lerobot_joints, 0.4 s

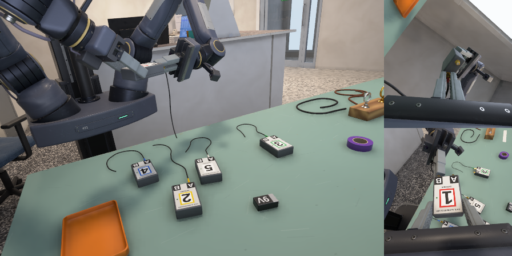R joints -6 37 8 79 26 70 82, 505 1 278, -16 73 -67, 98 21 0, 54. L joints 20 33 7 110 74 73 155, 470 85 272, 21 -98 0, 49 11 86, 7. Torso joints 502. Camera 1022 -207 362, -76 52 -40, 59 80 -9
{"right_j1.pos": -5.8, "right_j2.pos": 37.5, "right_j3.pos": 7.8, "right_j4.pos": 78.7, "right_j5.pos": 25.6, "right_j6.pos": 69.6, "right_j7.pos": 81.7, "right_grip.pos": 49, "left_j1.pos": 20.3, "left_j2.pos": 33.4, "left_j3.pos": 6.9, "left_j4.pos": 109.6, "left_j5.pos": 74.1, "left_j6.pos": 72.7, "left_j7.pos": 155.2, "left_grip.pos": 7, "t1.pos": 502.0}

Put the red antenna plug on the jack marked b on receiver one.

{"right_j1.pos": -5.8, "right_j2.pos": 37.5, "right_j3.pos": 7.9, "right_j4.pos": 78.8, "right_j5.pos": 25.8, "right_j6.pos": 69.5, "right_j7.pos": 81.7, "right_grip.pos": 41, "left_j1.pos": 21.1, "left_j2.pos": 33.2, "left_j3.pos": 8.3, "left_j4.pos": 109.7, "left_j5.pos": 73.6, "left_j6.pos": 71.7, "left_j7.pos": 137.0, "left_grip.pos": 0, "t1.pos": 502.1}
